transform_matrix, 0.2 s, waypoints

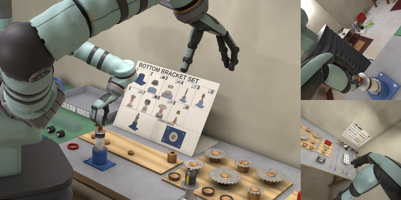R 331 -430 588, 0 0 -100, 100 0 0, 81, tips 13 -10 103, 18 89 104, 3 90 105. L 367 308 161, 0 0 -100, 95 30 0, 11, tips 13 -26 104, 20 -50 106, 6 -49 105. Base. Camera -165 -1240 858, 40 85 -35, 91 -41 5
right matrix: 0.000 1.000 0.000 0.331 1.000 0.000 0.001 -0.430 0.001 0.000 -1.000 0.588; gripper: 0.081; thumb: 0.013 -0.010 0.103; index: 0.018 0.089 0.104; middle: 0.003 0.090 0.105
left matrix: -0.302 0.953 0.003 0.367 0.953 0.302 -0.002 0.308 -0.003 0.003 -1.000 0.161; gripper: 0.011; thumb: 0.013 -0.026 0.104; index: 0.020 -0.050 0.106; middle: 0.006 -0.049 0.105
base: 0.000 0.000 0.000

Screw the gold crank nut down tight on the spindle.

right matrix: 0.000 1.000 0.000 0.331 1.000 0.000 0.002 -0.430 0.002 0.000 -1.000 0.588
left matrix: -0.183 0.983 0.002 0.367 0.983 0.183 -0.002 0.308 -0.003 0.001 -1.000 0.160; gripper: 0.000; thumb: 0.014 -0.041 0.099; index: 0.019 -0.043 0.103; middle: 0.005 -0.044 0.102
